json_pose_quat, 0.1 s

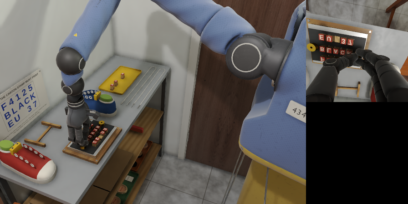R 404 -716 893, 0 0 -100, 93 37 0, 0, tips 0 -8 176, 15 5 177, -15 5 178. Base. Camera 856 -39 1670, -64 -47 -60, -61 80 2
{"arm": {"position": [0.404, -0.716, 0.893], "rotation": [0.002, 0.562, 0.827, 0.001], "gripper": 0.000, "thumb": [0.000, -0.008, 0.176], "index": [0.015, 0.005, 0.177], "middle": [-0.015, 0.005, 0.178]}, "base": [0.000, 0.000, 0.000]}

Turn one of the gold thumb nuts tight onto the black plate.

{"arm": {"position": [0.405, -0.719, 0.893], "rotation": [0.001, 0.374, 0.927, 0.001], "thumb": [0.000, -0.007, 0.175]}}
